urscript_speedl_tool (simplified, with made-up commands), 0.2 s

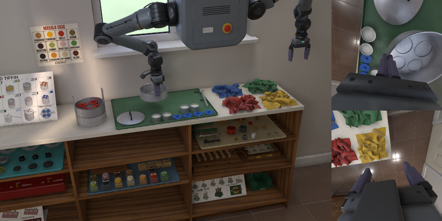R 776 697 2006, 0 100 0, 98 0 22, 94. L -86 840 1880, 0 100 0, -32 0 95, 4. Base. Camera 1822, -2 45 89, 100 4 0

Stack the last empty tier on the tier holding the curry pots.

right: speedl(in_tool([0.000, 0.000, 0.000, 0.00, 0.00, 0.00]), a=5)
right: rq_move(0)
left: speedl(in_tool([0.204, -0.091, -0.051, -0.01, 0.00, -0.14]), a=5)
left: rq_move(255)
set_base([0.000, 0.000, 0.00])
